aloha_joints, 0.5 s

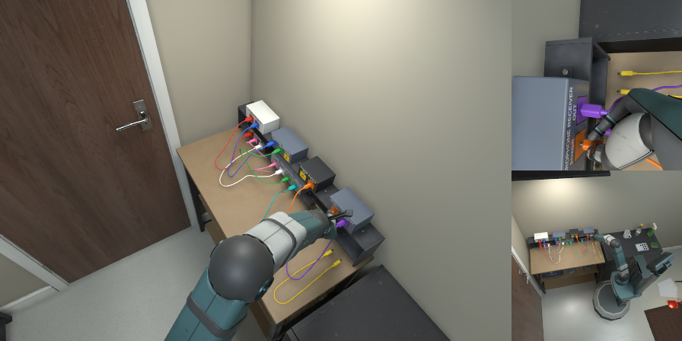R joints 72 36 99 7 145, 271 -642 162, 59 -73 -33, -48 1 -88, 0, tips 9 41 122, 16 60 126, 7 45 62. Torso joints 619. Base. Camera -18 -142 977, 54 -35 -76, -52 -86 3
[1.263, 0.636, 1.730, 0.125, 2.539, 0.00, 0.009, 0.041, 0.122, 0.016, 0.060, 0.126, 0.007, 0.045, 0.062, 0.619, 0.000, 0.000, 0.000]

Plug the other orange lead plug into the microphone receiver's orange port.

[1.249, 0.637, 1.753, 0.070, 2.524, 0.00, 0.018, 0.067, 0.111, 0.022, 0.027, 0.111, 0.007, 0.045, 0.062, 0.619, 0.000, 0.000, -0.001]
